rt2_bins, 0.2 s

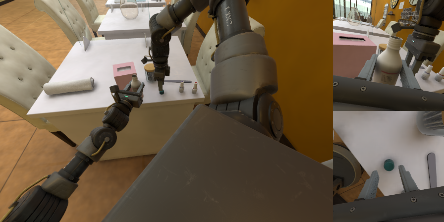R 459 -487 55, 0 0 -100, 50 -87 0, 44. L 504 -361 123, 40 -92 0, -92 -40 0, 47. Camera 96 -60 525, 38 -50 -78, -79 -61 0

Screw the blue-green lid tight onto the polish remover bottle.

0 129 127 108 128 128 128 152 128 128 128 128 128 128 168
